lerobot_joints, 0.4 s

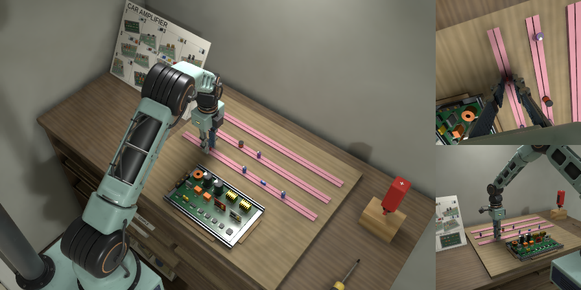R joints -6 49 14 87 -15 46 -63, 571 151 47, 0 0 -100, 100 -1 0, 23. Torso joints 381. Base. Camera -132 -469 1170, 49 41 -77, 63 -77 0
{"j1.pos": -6.0, "j2.pos": 48.9, "j3.pos": 14.2, "j4.pos": 87.1, "j5.pos": -15.0, "j6.pos": 45.8, "j7.pos": -63.2, "grip.pos": 17, "t1.pos": 381.0, "forward.pos": 0.0, "left.pos": 0.0, "turn_left.pos": 0.0}

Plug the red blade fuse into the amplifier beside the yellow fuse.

{"j1.pos": -6.0, "j2.pos": 49.0, "j3.pos": 14.3, "j4.pos": 87.1, "j5.pos": -15.2, "j6.pos": 45.9, "j7.pos": -63.6, "grip.pos": 0, "t1.pos": 381.0, "forward.pos": 0.1, "left.pos": 0.0, "turn_left.pos": 0.0}
